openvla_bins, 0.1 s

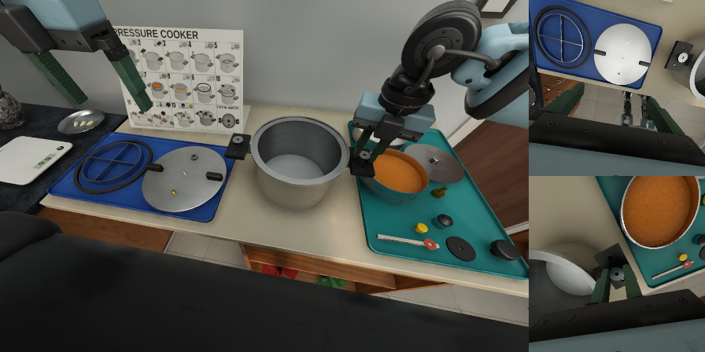R 225 -50 394, 1 59 81, 91 34 -26, 23. L -247 -124 282, 0 60 80, 98 14 -11, 110. Base. Camera 422, 0 -60 -80

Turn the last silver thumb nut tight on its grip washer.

128 128 128 129 154 163 0 128 128 128 128 128 128 255 128 128 128
